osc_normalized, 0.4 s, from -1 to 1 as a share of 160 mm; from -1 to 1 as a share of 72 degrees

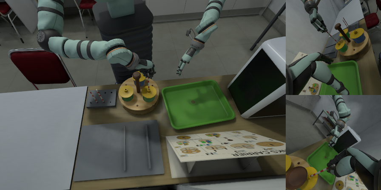R 439 -7 260, 4 9 -100, 19 98 10, 0, tips 13 32 104, 20 43 106, 5 44 105. L 412 204 202, 0 0 -100, -50 87 0, 81, tips 13 10 103, 17 -88 105, 3 -90 106. Base. Camera 829 -149 756, -51 14 -85, 33 94 -4

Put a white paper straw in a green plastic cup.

[-0.002, 0.009, -0.341, -0.008, -0.005, 0.000, 1.00, 0.000, 0.000, 0.000, 0.000, 0.000, 0.000, 0.000, 0.000, 0.000, 0.000, 0.000, 0.000, 0.000, 0.000, 0.000, -1.00, 0.000, 0.000, 0.000, 0.000, 0.000, 0.000, 0.000, 0.000, 0.000, 0.000, 0.000, 0.000]
